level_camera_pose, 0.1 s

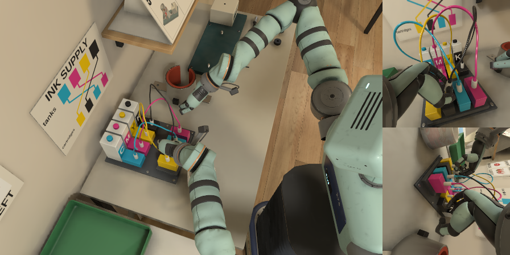R -20 851 581, -45 83 33, -59 0 -81, 15, tips 13 20 91, 14 59 92, 6 37 62. L -61 852 438, 8 84 54, 99 0 -15, 3, tips 15 -27 91, 15 -48 92, 6 -37 56. Base. Camera 1739, 0 87 50, 100 0 0
R495713395455583533441500419015t500500500i500500500m500500500 L485713359508584554599500485003t500500500i500500500m500500500 B500500500

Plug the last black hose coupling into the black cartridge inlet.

R495713396455583533441500419015 L484713359508584554599500485000t500496498i500503499
